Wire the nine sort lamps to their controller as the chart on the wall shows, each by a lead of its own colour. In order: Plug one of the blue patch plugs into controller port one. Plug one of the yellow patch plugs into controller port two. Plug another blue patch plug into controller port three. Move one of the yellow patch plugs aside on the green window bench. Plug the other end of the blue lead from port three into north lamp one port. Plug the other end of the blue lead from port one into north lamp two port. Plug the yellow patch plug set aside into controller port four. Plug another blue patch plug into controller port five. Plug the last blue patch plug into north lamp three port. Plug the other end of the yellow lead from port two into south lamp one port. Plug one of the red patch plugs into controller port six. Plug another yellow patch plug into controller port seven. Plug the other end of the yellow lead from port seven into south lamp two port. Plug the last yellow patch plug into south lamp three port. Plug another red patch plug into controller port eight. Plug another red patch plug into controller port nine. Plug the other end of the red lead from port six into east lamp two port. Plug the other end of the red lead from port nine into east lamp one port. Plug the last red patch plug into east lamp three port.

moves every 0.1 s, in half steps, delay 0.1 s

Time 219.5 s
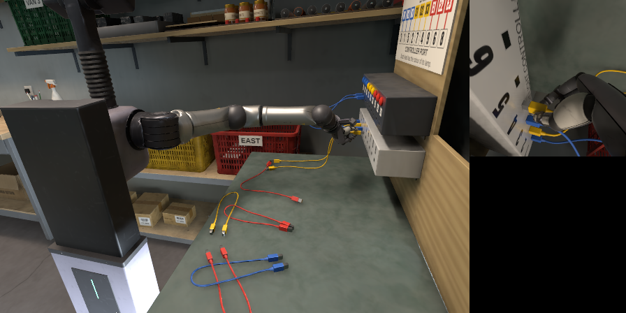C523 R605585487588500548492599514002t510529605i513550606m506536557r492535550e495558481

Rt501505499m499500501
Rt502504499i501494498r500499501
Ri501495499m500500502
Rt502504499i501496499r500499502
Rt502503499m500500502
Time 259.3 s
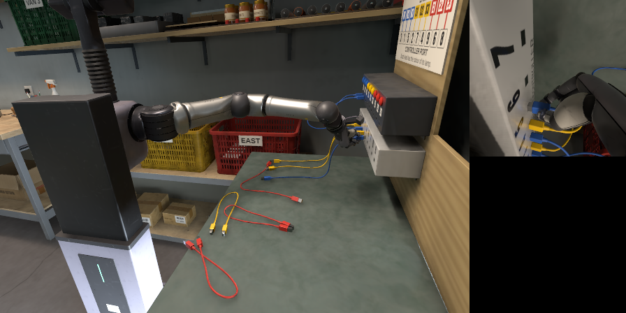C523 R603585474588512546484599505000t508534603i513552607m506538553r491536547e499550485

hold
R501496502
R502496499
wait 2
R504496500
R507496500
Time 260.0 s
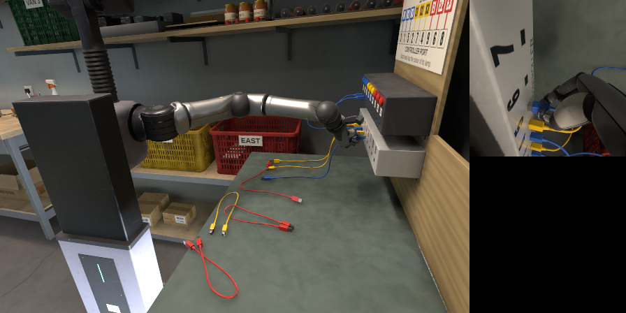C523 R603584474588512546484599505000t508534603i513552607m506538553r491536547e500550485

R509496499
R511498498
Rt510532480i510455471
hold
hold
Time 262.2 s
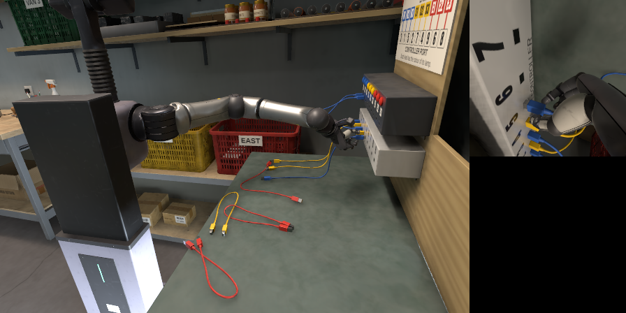C523 R601585475589500545500600500011t513523604i512556605m505536562r492534556e496552492

R498496501
Rt500504500i500496500
Rt500504500i500496500
Rt500504500i499500500
Rt500504500i500501500
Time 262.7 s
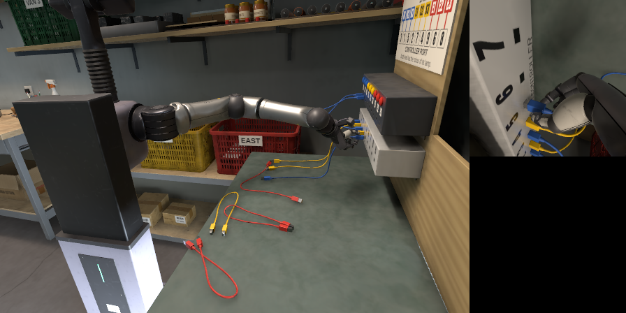C523 R601585475589500545500600500004t513527604i513552606m505536563r492534556e495552492

Rt500504500
Rt500506498i501492498
Rt502519492i504477491m500500498r500500498
Rt504531482i507465480m500500497
Rt505534479i508464477r500500497
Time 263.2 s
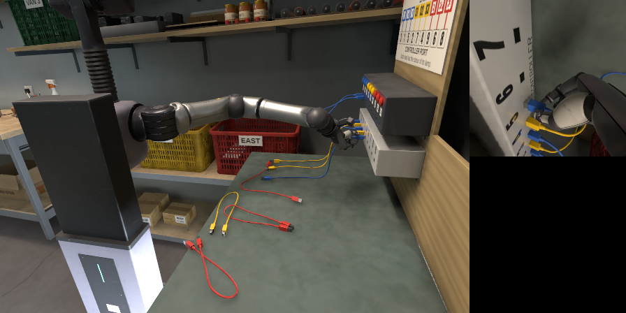C523 R601585475589500545500600500000t513531604i513551605m505537562r492534555e496552492

Rt505534479m500500497
Rm500500497r500500498
Rr500500498
R502496499m500500497r500500498
R506496499
R510496497m500500497r500500498
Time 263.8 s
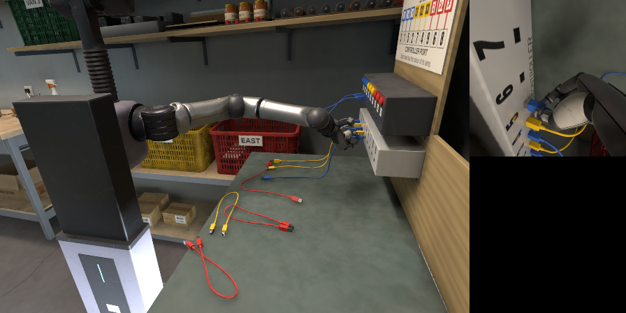C523 R602585475589500545500600500000t513532603i513551605m505537557r492534551e496552492

R515496494
R517496490
R519496489t506532480m500501498r500501498
R521496488
R522496487
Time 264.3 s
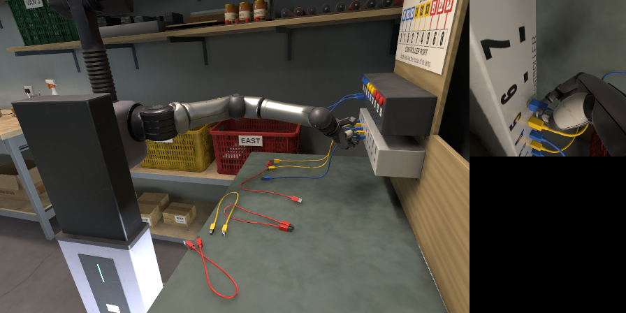C523 R603584475589501546499600500000t511534603i513552605m505537554r492534548e497552489

R522496489
Rt507531480r500501499
hold
hold
R510498494t506524487i506470485
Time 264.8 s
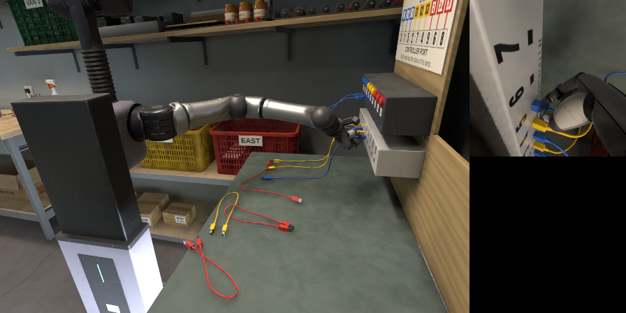C523 R604584474589501546499600500000t509535602i513553605m505538553r492536547e498552487

R509498495t503509497i502489497
R503498498t501499500i500501500
R498498501t501498500i500502500
R492498502t501497500i500503500
R480496502t501497500i500503500e490504518
R461496500e481502530
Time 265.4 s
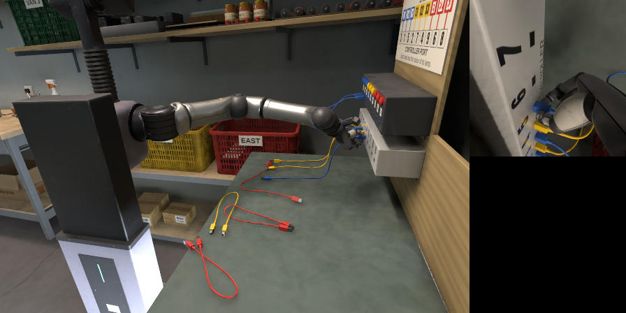C523 R604584473589500545500600500004t509531603i513556606m505538553r492536547e497552489

R442498497t500497500i500499500r500499501e473502541
R419500501t502495501m500499504r500499504e460492554
R402498507t502495502m500498506e449490563
R393492519t503496502m500499507r500499505e435490571
R392482527t502497501r500499505e430486567
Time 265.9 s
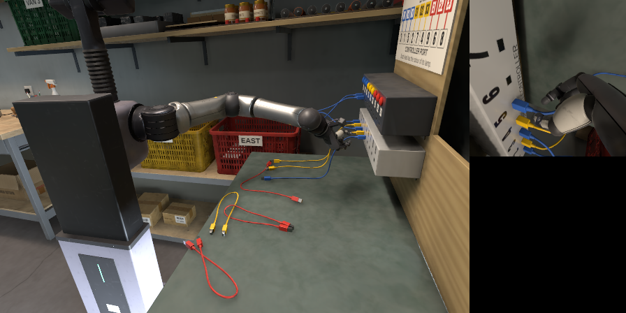C523 R590584474589500545500600500008t511525604i513556606m505536557r492535550e488551501

R397470531m500501504e429478561
R403464529m500500502r500500503e429478553
R424464524m500500502e439482543
R445474517
R468486509
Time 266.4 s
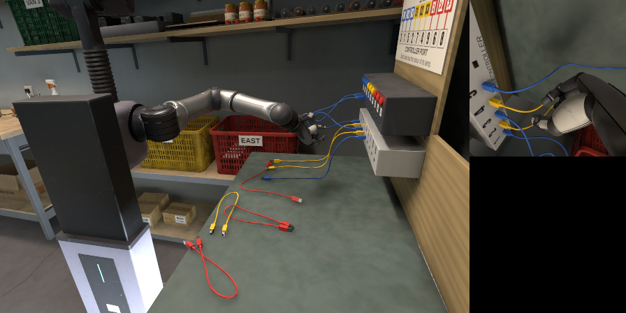C523 R570578480589500545500600500010t512523604i513556606m505536562r492534555e474547512

hold
hold
hold
hold
R498498501500498500500
R499502503496494500500
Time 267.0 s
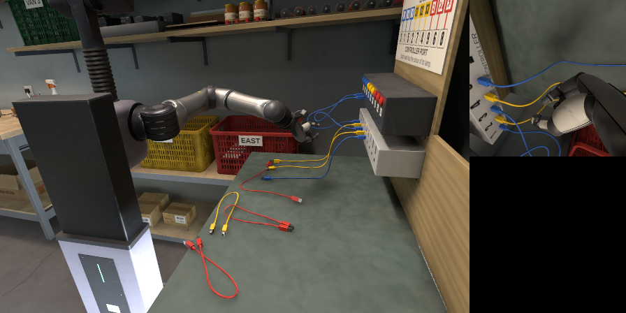C523 R568577480589500545500600500010t512523604i513556606m505536562r492534555e473546513

R499510505490488499500e505500497
R498518508484480500500e509500495
R495524512477472500500e514492489
R495530515472464500500e520492486
R494538517467454499500e523492484
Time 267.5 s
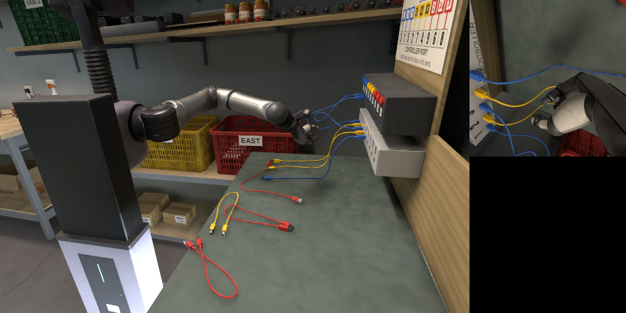C523 R567582483581507558501599487010t512523604i513556606m505536562r492534555e475546511

R492544521464446498500e527498482
R486548524463438496500e527500482
R481552527462430495500e529496478
R475554529463420492500e529496478
R471554529463412489500e531496474
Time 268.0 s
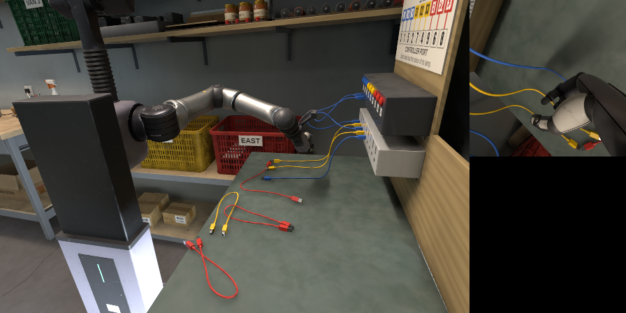C523 R564593489548524584515592465010t512523604i513556606m505536562r492534555e480545508

R463552529468406484500e534494471
R460552526473400481500e534494468
R453548523478394478500e535492465
R449544521483390475500e536494462
R448538514490388471500e532498465
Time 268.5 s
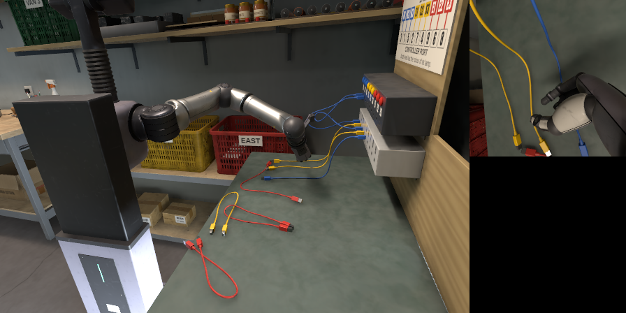C523 R553605495486540590553580472010t512523604i513556606m505536562r492534555e487544501

R448532510497388467500e535498461
R447526506504388463500e533500462
R450522502512390461500e530498461
R456518496518392459500e529500459
R460514491522396459500e528502460
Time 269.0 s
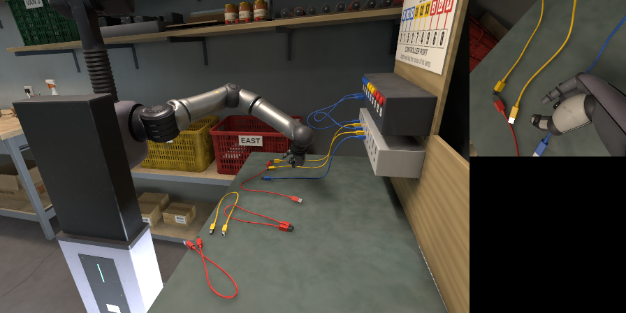C523 R541611495435550558573562528010t512523604i513556606m505536562r492534555e494543493

R465510488526402457500e526500461
R470508485528408458500e522500463
R476506486531416458500e521500464
R482506485532424460500e520506467
R486504485531430463500e518508471
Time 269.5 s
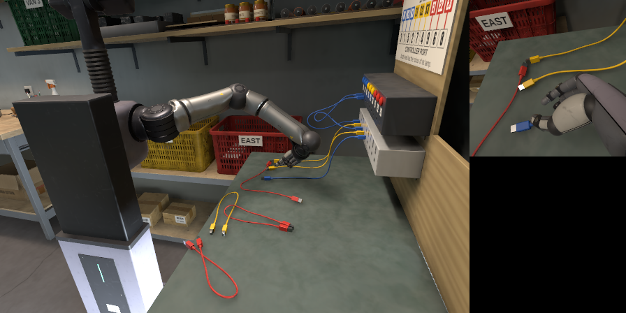C523 R535614491426564522550531581010t512523604i513556606m505536562r492534555e499543486

R489502486531438466500e518506471
R493502488528446469500e514504473
R494500490526456473500
R496500493522464478500
R497498495516472484500
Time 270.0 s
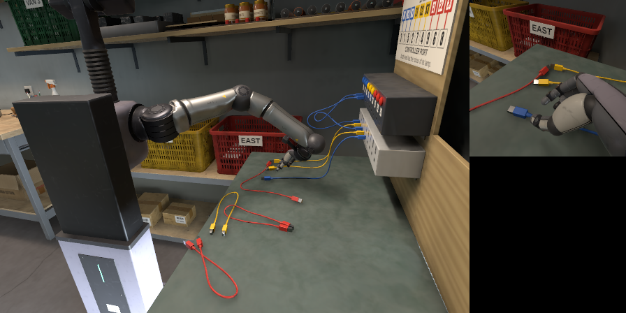C523 R534615488436576509519504598010t512523604i513556606m505536562r492534555e501544481

R498498497512482488500
R498498497506490494500
hold
hold
hold
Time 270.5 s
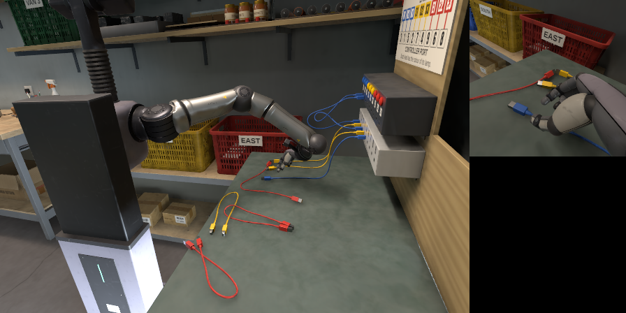C523 R534615487439579508510498599010t512523604i513556606m505536562r492534555e501544480

R495504503t500496500i500503500
R488512507
R478524513
R469534518
R464542521497502499500
R465544519
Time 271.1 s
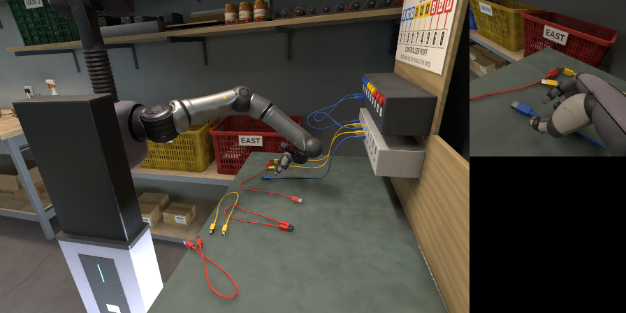C523 R530621490439579508511499599015t512519604i513559606m505536562r492534555e500545483

R470540513
R477532509
R484522505
R488514503
hold
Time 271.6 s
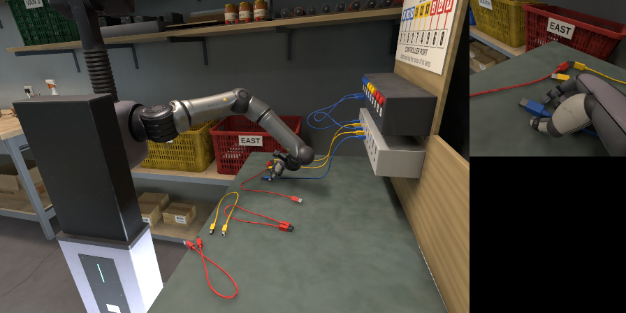C523 R526627492439579507512500599015t513519604i513559606m505536562r492534555e500547485

R496502500
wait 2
Rt500508500i500494500
R497502499t500510500
Rt499510500
Rt499504500i500493499
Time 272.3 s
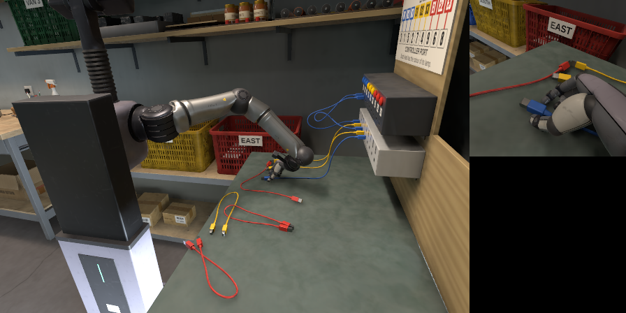C523 R525628492439579507511499599007t514526604i513555606m505536562r492534555e500547485

Rt499503499i500493498
Rt500513495i502483494m500500498r500500498
Rt502523490i505475489m500500497
R499502498t502526488i505474488r500500497
Rm500500497
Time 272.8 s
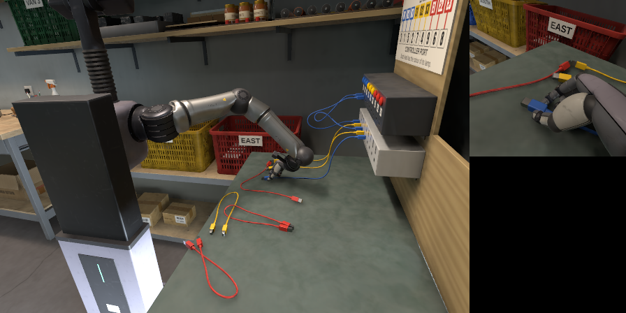C523 R525628492439579507511499599002t514529604i513551605m506536560r492534554e500547485

Rm500500497r500500498
Rr500500498
R497498499m500500497r500500498
R497484499
R498460501m500500497r500500498
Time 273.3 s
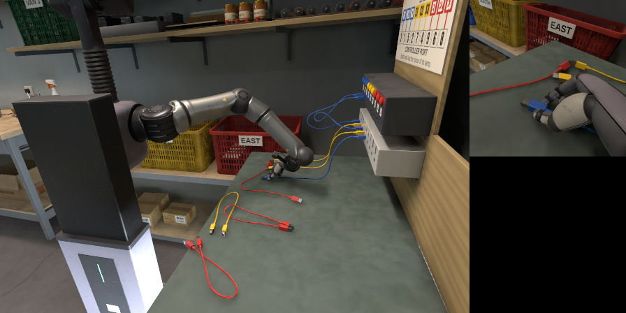C523 R525627492439579507512500599001t514530604i513551605m506537556r492534550e499546485

R498442501t502521491i504477490r500501498e490464511
R497438499t501513495i503485494m500500498e488464512
R497450499t501510497i502489496m500501498r500501498e492476510
Rt500509497
Rt501510496r500501499
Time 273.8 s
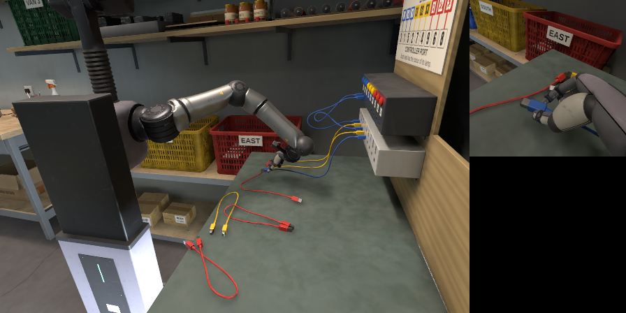C523 R525617492439579507512500599003t513529604i514551605m506537553r492535548e497540487

Rt501512496r500501499
hold
hold
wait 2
R499494498499504503500
R500488496500512504500
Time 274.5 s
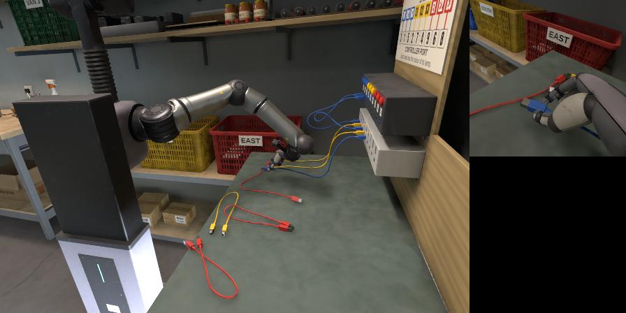C523 R525617492439579507512500599003t513529604i514551605m506538552r492536547e497540487

R502480492498524508500
R503472489497536511500
R505464485495546515500
R506456483495554515500
R506454483493560516500e487460501
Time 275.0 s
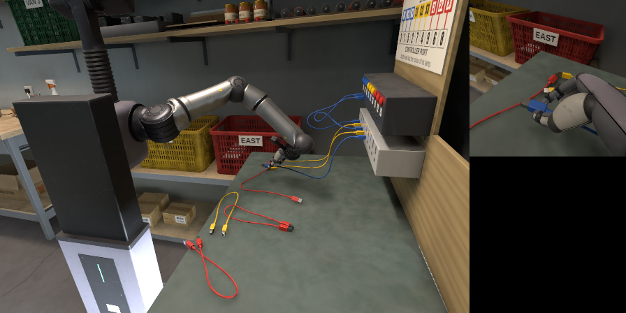C523 R526612491436574520533503594003t513529604i514551605m506538552r492536547e497534485

R505452481491562517500e481458507
R506450483490562518500e477458512
R505450481490562518500e473456514
R505450481489562516500
R503450482486562515500t502512496
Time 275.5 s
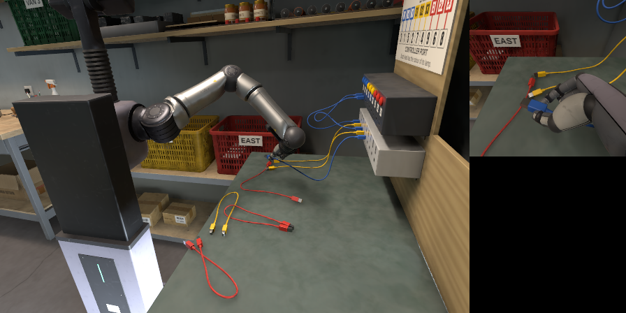C523 R528602487442569543570516570003t513529604i514551605m506538552r492536547e492525488

R503448482485562514500
R503446482484560512500
R503444482483560510500e440466540
R504444484482562508500t502512496e434474546
R504442484481562507500t502513496i501487496e428480552
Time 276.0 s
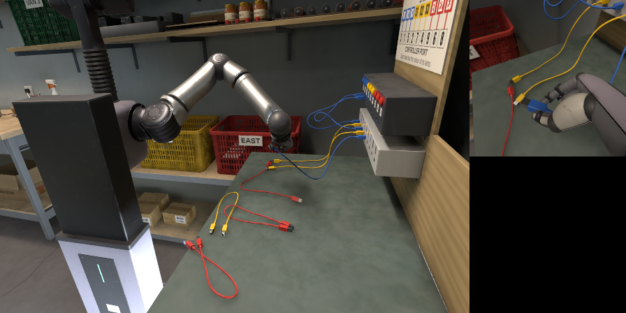C523 R530591484459570558591529530003t514529604i514551605m506538552r492536547e480516495

R504442484480562505500
R503440482479562503500t502512496i501489496
R502442480479562503500t502512496i502487496
R504440479479562501500e426510548
R506442475480560498500e433520547
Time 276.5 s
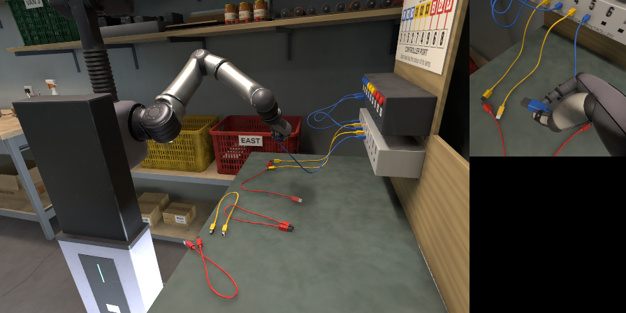C523 R532579480484578560593533482003t514529604i513552605m506538552r492536547e464514505

R510442473480560493500t501511496i502488496
R510444471481560491500
R511444468481562488500t501512495i502487495
R510444466483562487500t501512496e460546535
R512444465484562484500e471552533
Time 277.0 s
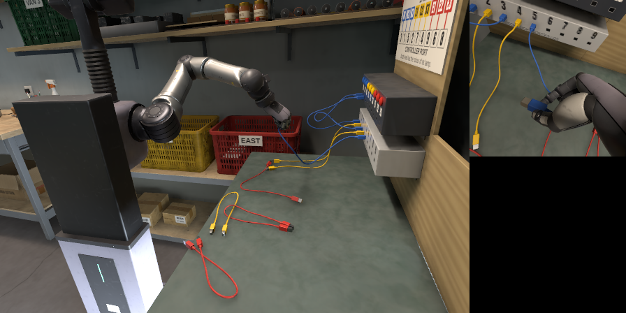C523 R535569474510586551579525443003t514529604i513551605m506538552r492536547e454518512

R513444467484562481500t501515494i503484494e479558531
R513444467488562479500t501518493i503482493e488556526
R513444467491560477500t501515494i503485494e496554521
R512444465495560475500t500513495i502486495e507556517
R514444464496558474500t500511496i502489496
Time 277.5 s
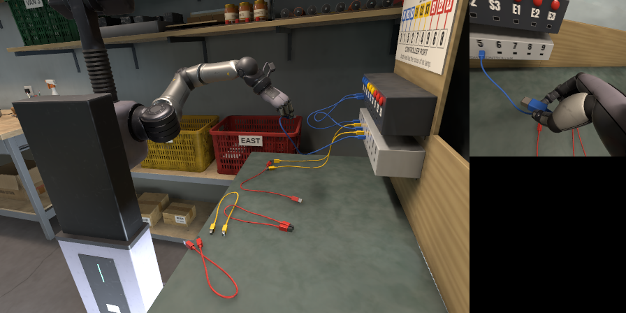C523 R539556466543586528544508410002t514529604i513551605m506538552r492536547e450532518

R511448468497554476500i502488496
R510456473498548478500
R507466480500536484500
R505476485500526488500
R502486492500514493500
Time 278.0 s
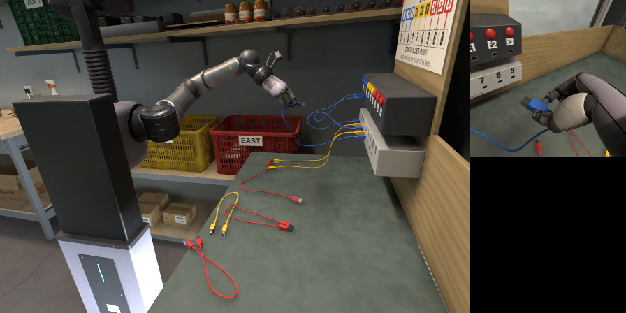C523 R543546459562578509511502401003t514529604i513552605m506538552r492536547e454539519

hold
hold
hold
hold
hold
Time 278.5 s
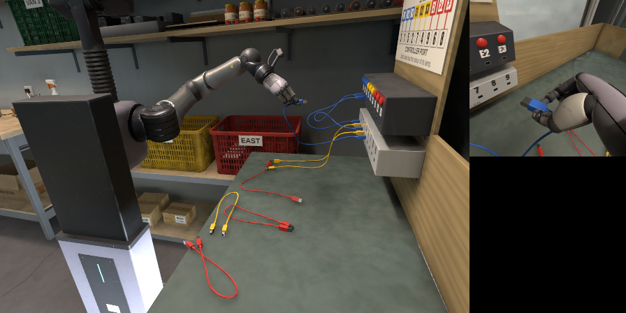C523 R543545458564576506507502400003t514529604i513552605m506538552r492536547e455540519

B506501498
R497498499 B516502495
B528503491
B538504487
B548506483
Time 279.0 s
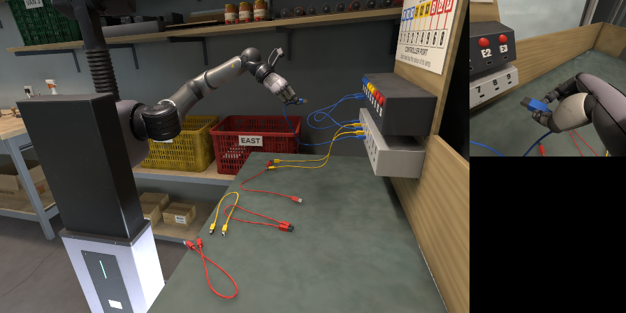C523 R544545463564576505505503400003t514529604i513552605m506538552r492536547e458540528

B556507481
B562507479
B566507477
B569508476
B569508477
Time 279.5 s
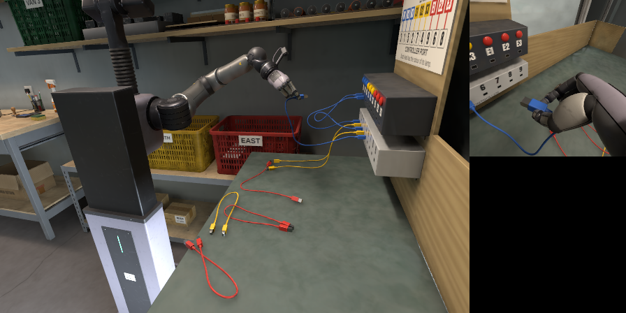C523 R551545483564576500498502400003t514529603i513552605m506538552r492536547e470540555

B566507478
B562506479
B556506481
B548506483
B538505487
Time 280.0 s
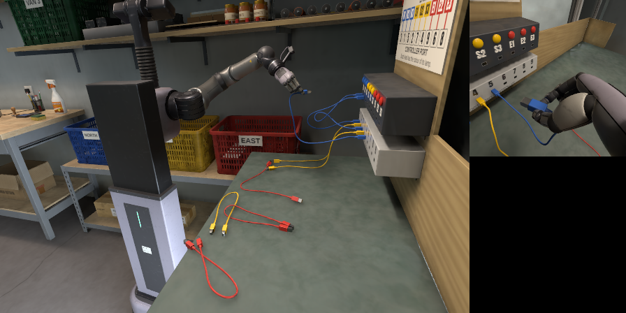C523 R559545503564577495490502401003t514529603i513552605m506538552r492536547e483540580

B527503491
B516502495
hold
hold
hold
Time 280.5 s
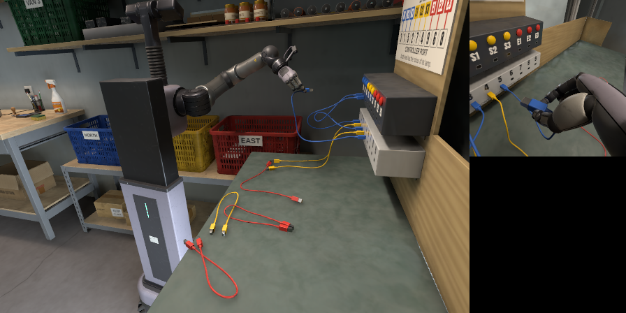C523 R562545509564576494487502401003t514529603i513552605m506538552r492536547e487540586

hold
hold
R498498501t500510497
R499498498
R509498495
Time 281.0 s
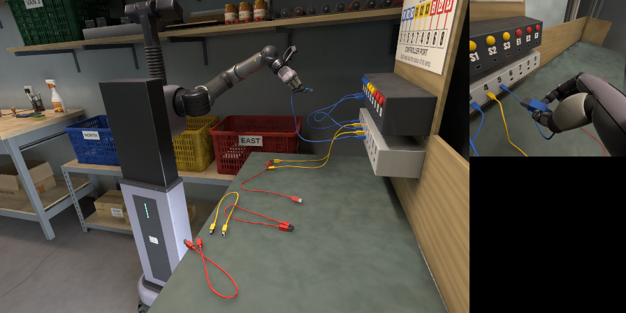C523 R562545509564576494488502401003t514529604i513552605m506538552r492536547e487540586

R524500493
R549502489
R571504483
R594506479e570498454
R609508475t501514495i502485494e579502444
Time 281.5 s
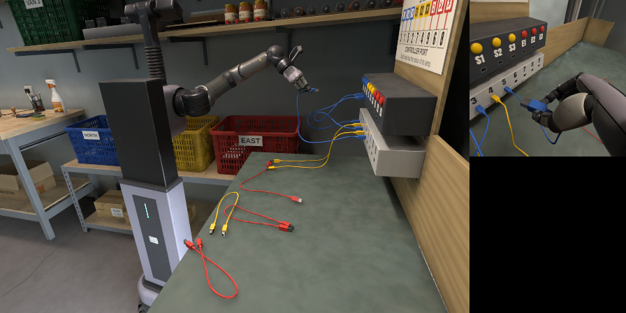C523 R569546507564577494487502401003t513529604i513551605m506538552r492536547e492539583

R613512475t502517494i503483493e581504436
R607518476t502519493i503480492e573506436
R595526481t503522491i504478490e564510439
R583532483t503524489i502475488e552518446
R566536486t504525489i500474487
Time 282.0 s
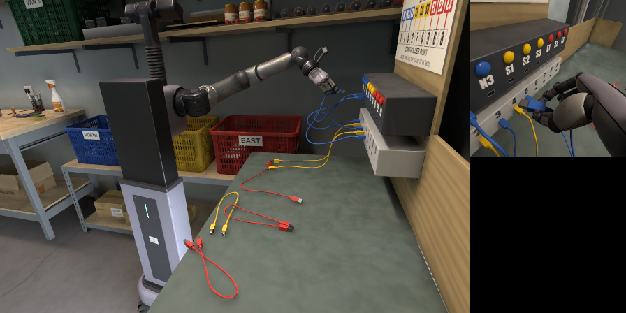C523 R594550502564577493487502401002t512530604i516551605m506538552r492536547e510541568

R549536489t505525488i503475487
R533528492
R520518495t504521491i503479490
R511508498t503512496i502486495
Rt502509497i501490496
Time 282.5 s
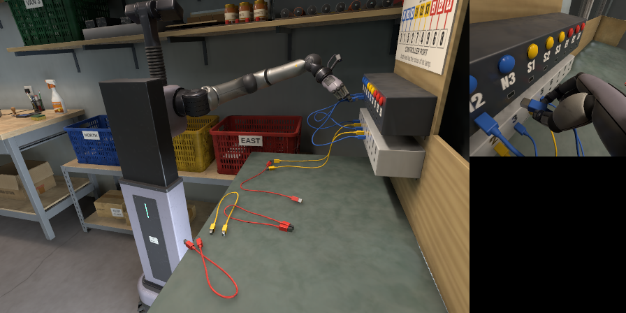C523 R603556500564577494487502401002t513529604i514551605m506538552r492536547e514544563

hold
Ri501490497
Rt501511497
hold
R502498499498496501500t501511496i502488496
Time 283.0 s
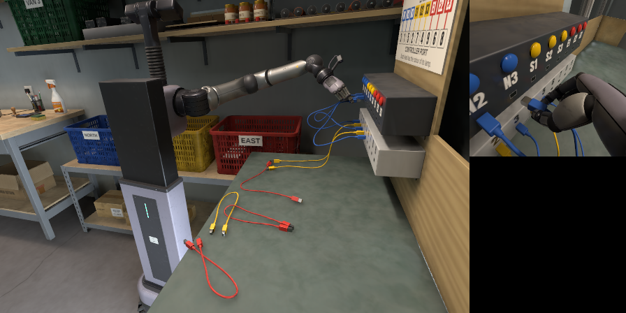C523 R604557500564576494488502401003t515529604i513552605m506538552r492536547e514544563

R508498498493492504500
R515498494490488506500
R519496493486486508500
R517496493490488506500
R513496495
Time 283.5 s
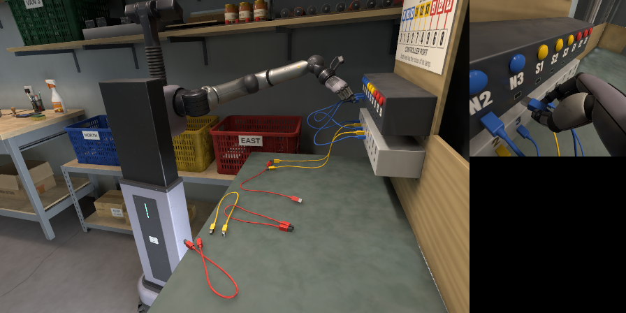C523 R606557499562579493494496400003t515529604i514551605m506538552r492536547e516543561

R507498496
R502498496
R500498496t499511497
R497498495
R497498495
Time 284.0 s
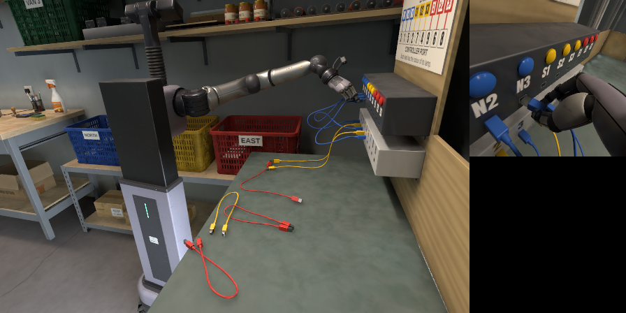C523 R608557498561579493496494400003t515529604i514551605m506538552r492536547e517543559

R500498496
R501498502500508500500
R502498508500520500500
R504496514500530500500
R502496515500536500500
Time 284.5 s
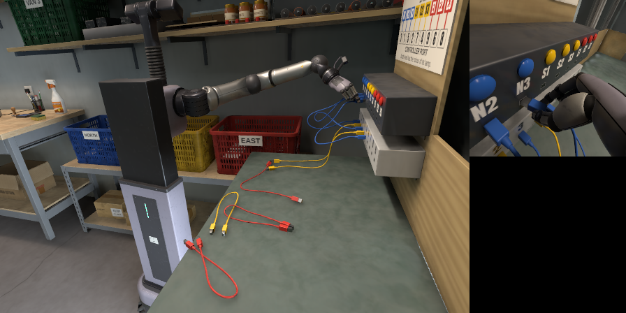C523 R609557498560579490490495401003t514529604i514551605m506538552r492536547e518545557

R503496512499532498500
R504498507499522498500t501513495i502485495
Rt502516494i503483493
R501500502500504500500t502518493i503480492
R500500500t502520491i503478490
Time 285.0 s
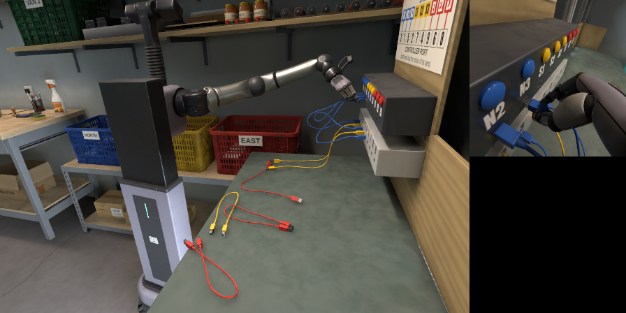C523 R609556500558579479473494404002t514529604i513552605m506538552r492536547e520546553

Rt503523489i504475488
Rt503524488i504474487
Rt503523489
R500498500t502521491i504477489
Rt503522490i505475488
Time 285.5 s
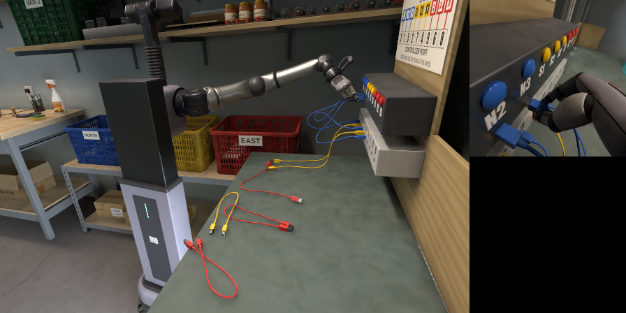C523 R609557500558579479472494404002t514530604i513551605m506538552r492536547e520546553

Rt503523489i505474487
Rt504528485i506470483
Rt505532481i508466479
Rt504533480i508465478
hold
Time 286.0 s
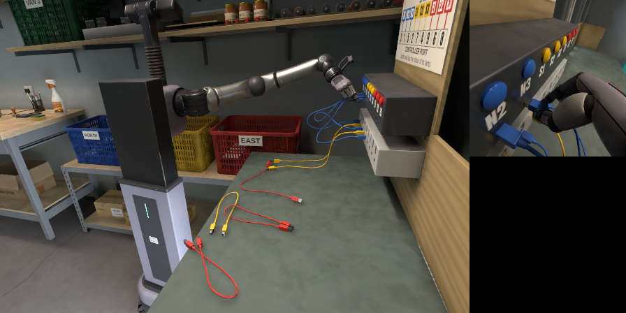C523 R610556500558579479472494404001t514531603i513551605m506538552r492536547e520546553

hold
R501500502
R503500501
R504500500
R508500498
R511500498
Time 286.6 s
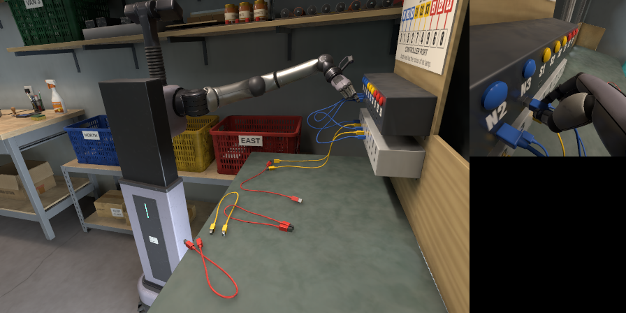C523 R610556500558579478472494404001t514531603i513551605m506538552r492536547e521545552

R511500498
hold
R504500500
hold
hold
